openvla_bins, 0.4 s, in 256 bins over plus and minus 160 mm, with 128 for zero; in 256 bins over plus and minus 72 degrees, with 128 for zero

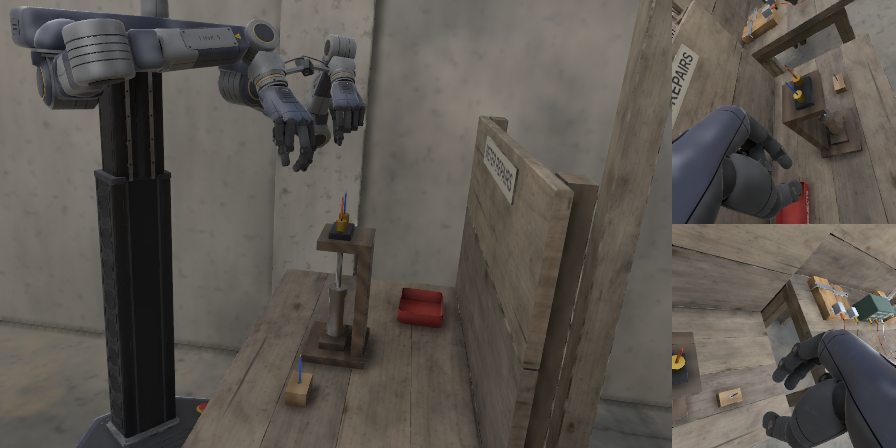R -81 -117 1050, -7 95 30, 64 27 -72, 31, tips 15 24 124, 23 69 126, 6 70 125, -10 40 66, -22 39 60. L 6 -206 1354, -7 95 30, -21 -31 93, 5, tips 15 -32 124, 16 -60 125, 6 -44 74, -10 -40 66, -21 -39 60. Base. Camera 642, 6 -95 -30

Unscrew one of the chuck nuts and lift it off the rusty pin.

184 142 165 128 129 128 81 128 128 128 128 128 128 128 128 128 128 128 128 128 128 128 128 128 128 128 128 128 15 128 128 128 128 128 128 128 128 128 128 128 128 128 128 128 128 128 128
